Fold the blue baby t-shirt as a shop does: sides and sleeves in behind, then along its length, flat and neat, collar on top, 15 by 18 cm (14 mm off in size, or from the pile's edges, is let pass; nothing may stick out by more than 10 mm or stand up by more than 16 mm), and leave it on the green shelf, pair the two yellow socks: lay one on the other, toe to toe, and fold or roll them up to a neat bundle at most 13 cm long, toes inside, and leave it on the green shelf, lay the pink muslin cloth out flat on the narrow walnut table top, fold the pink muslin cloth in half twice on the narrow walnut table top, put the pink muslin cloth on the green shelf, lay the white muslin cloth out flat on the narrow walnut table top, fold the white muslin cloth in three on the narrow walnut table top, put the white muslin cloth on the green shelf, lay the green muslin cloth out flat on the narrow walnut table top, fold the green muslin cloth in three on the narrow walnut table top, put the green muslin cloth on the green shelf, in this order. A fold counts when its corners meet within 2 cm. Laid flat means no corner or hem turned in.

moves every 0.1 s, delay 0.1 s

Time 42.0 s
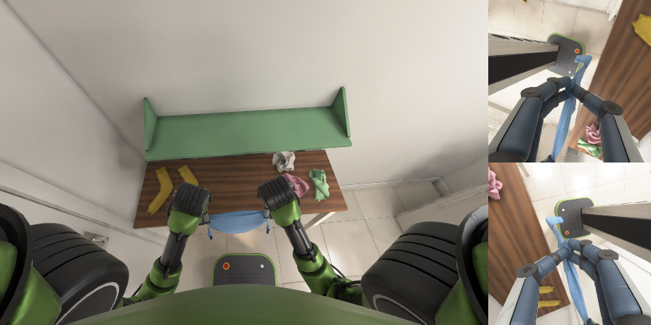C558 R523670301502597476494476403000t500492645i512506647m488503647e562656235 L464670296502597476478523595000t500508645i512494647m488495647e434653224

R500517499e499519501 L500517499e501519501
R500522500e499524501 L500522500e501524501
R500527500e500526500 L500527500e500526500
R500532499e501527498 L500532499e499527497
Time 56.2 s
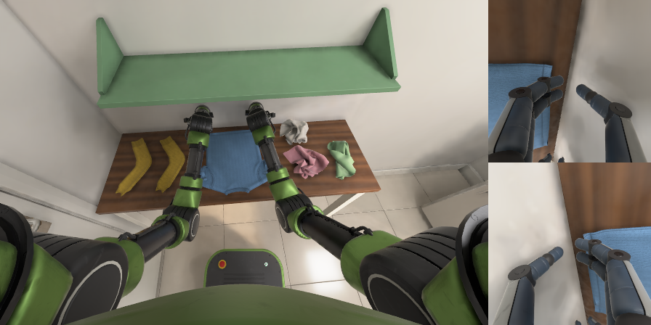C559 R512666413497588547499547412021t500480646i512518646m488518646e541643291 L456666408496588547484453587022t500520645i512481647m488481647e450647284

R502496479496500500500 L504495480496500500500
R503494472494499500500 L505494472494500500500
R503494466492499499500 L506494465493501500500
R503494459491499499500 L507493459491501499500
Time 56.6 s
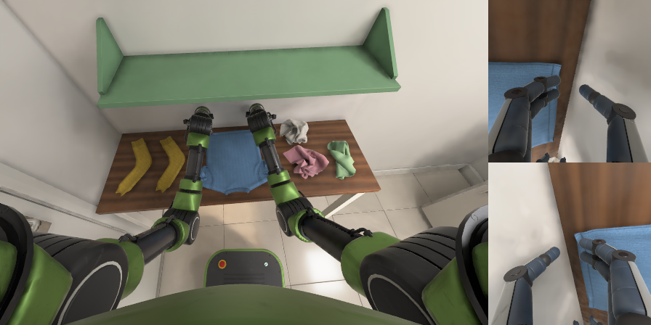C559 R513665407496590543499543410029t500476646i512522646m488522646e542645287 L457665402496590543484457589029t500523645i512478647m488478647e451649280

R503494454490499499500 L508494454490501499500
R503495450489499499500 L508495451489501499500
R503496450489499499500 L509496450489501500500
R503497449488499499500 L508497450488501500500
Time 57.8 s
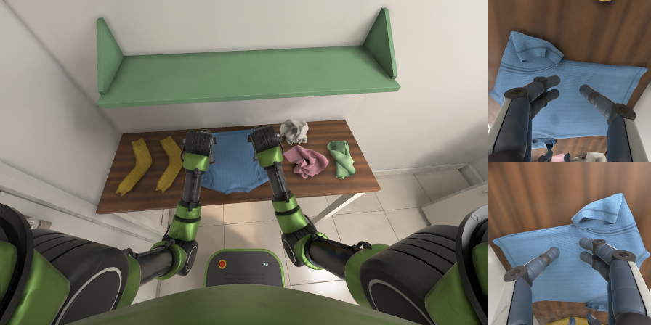C558 R515665361499600509503509401029t500476646i512522646m488522646e546653267 L464665356500600509487491599029t500523645i512478647m488477647e449655260

R501507469493499499500 L504507470493501500500
R500505477494499500500 L504505477494501500500
R500504484496499500500 L503504484
R500502490 L502502490
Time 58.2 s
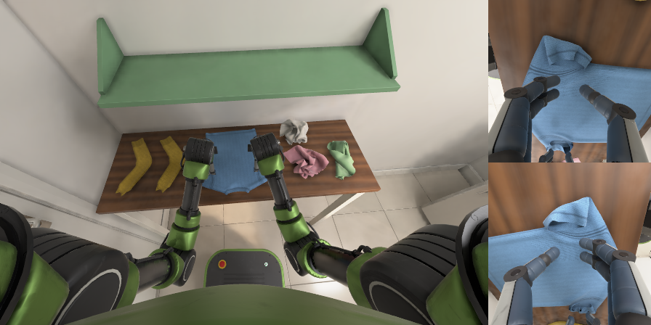C558 R513667352500600502504502400029t500476646i512522646m488522646e545654264 L463667348500600502488498599029t500523645i512478647m488477647e446655257

hold
hold
hold
hold
R504498499500501500500t500502499i500499500m500499500 L503499499t500503500i500496500m500497500
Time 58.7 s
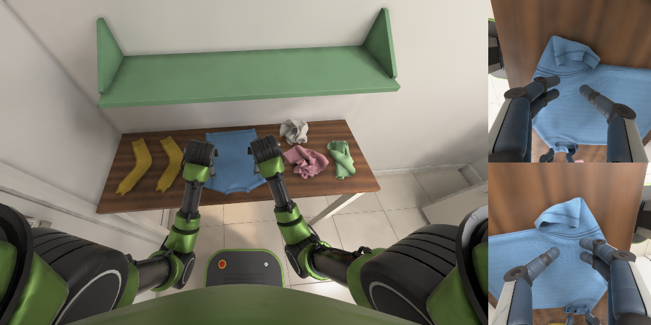C558 R515668350500600500505500400029t500476646i512522646m488522646e548654263 L466668345500600500488499599029t500524645i512478647m488477647e448655256

R508496500500502500500t500507498i500496499m500496499 L507498499
R516493500501504500500t500502500i500499500m500499500 L513496499t500503500
R523490501502506500500t500506498i500495499m500495499 L520495500
R532488502503509501500t500499501i500499501m500500501 L527494500500501500500
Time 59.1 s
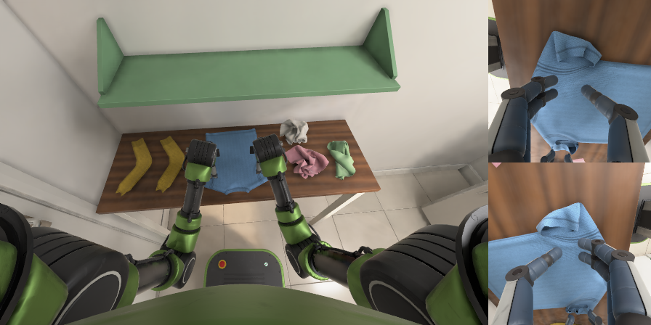C558 R519666350500600501501501400023t500480645i512520646m488520646e549654263 L469667345500600501488499599035t500527645i512474647m488475647e449655257

R539485503504511501500t500503500i500498500m500498500 L534494500
R547484503504513501500t500497502i500501501m500501501 L542494500500502500500
R551483504505514501500t500498501i500501500 L547494500
R553484504505515501500 L551495500500502500500
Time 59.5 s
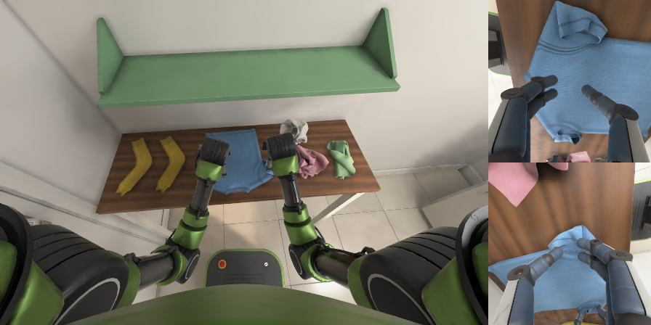C558 R533662351499600506488505401022t500480646i512519647m488520647e551654261 L481665346500600501490499599036t500527645i512474647m488475647e453654261

R554486504505515501500t500499500 L553497500
R553488504505516501500 L554498500500502499500
R552490504505517501500 L555500500
R551492505505518502500 L555502500
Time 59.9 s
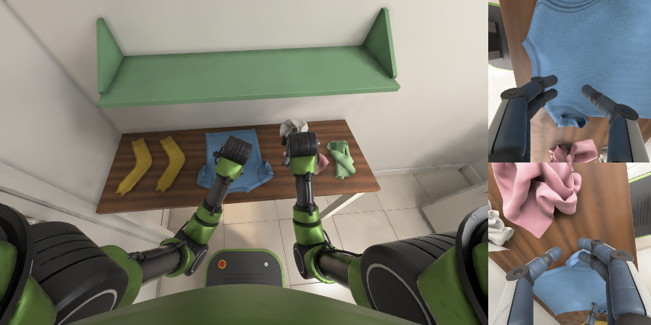C558 R552657353498599512469511406024t500479646i512520647m488520647e554655261 L500665346500600500492500600036t500527645i512474647m488475647e459653266

R550493505505519502500 L556504500500501500500
R547494504505518503500 L553506501
R542495504505516502500 L550507500
R535497503504514502500 L543508500500501499500
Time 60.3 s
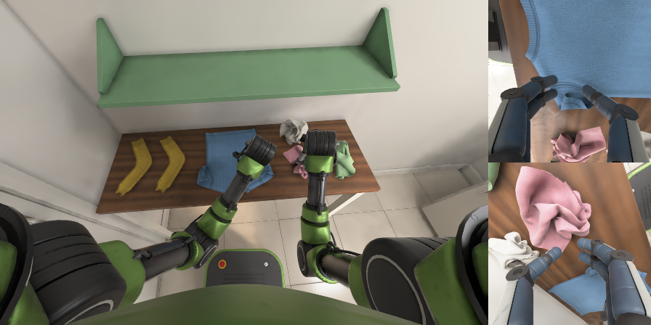C558 R565656355498599517453514413024t500479646i512520647m488520647e556655261 L515667347499600500493500600036t500527645i512474647m488475647e467650270

R528498503504511501500 L536507500
R520498502503509501500 L526505500
R514498501 L518504499
R508499500501504500500 L510502499
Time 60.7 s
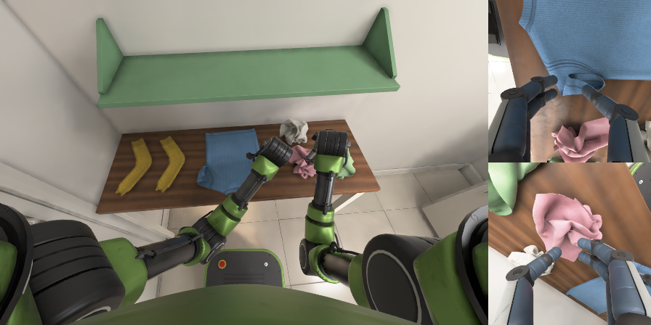C558 R573655356498598521443516419024t500479646i512520647m488520647e557655261 L525669347500600500493500600036t500527645i512474647m488475647e471648272

L505500499
hold
R499499499
hold
hold
